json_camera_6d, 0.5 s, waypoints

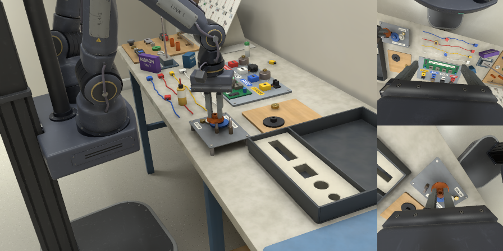R 73 -34 1159, 10 88 47, -96 -4 28, 16. L -52 -393 1312, 10 88 47, -46 -38 80, 110. Camera 616, -10 -88 -47
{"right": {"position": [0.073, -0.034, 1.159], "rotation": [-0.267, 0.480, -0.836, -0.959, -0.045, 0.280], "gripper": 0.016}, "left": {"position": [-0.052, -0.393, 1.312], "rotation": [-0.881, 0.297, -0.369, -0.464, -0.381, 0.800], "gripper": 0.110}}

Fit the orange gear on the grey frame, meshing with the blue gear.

{"right": {"position": [0.076, -0.027, 1.162], "rotation": [-0.266, 0.484, -0.834, -0.958, -0.039, 0.282], "gripper": 0.000}, "left": {"position": [-0.052, -0.393, 1.312], "rotation": [-0.881, 0.298, -0.369, -0.464, -0.380, 0.800], "gripper": 0.110}}
